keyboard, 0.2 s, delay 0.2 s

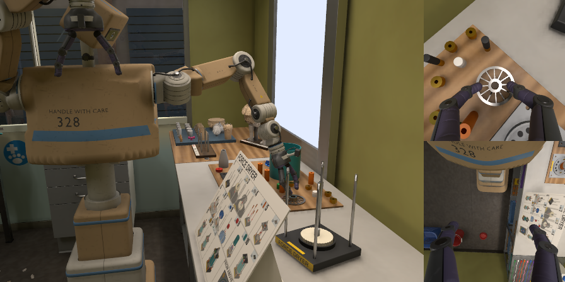R -315 54 931, 0 100 0, 99 0 17, 126, tips 0 -74 146, 0 74 147. L 294 521 1253, 36 90 -24, -56 0 -83, 44, tips 0 31 146, 0 -30 146. Base. Camera 576, 0 26 97, 100 2 0

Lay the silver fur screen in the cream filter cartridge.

L> f14 s1 x11 thumb 0 -3 -1 index 0 3 -1
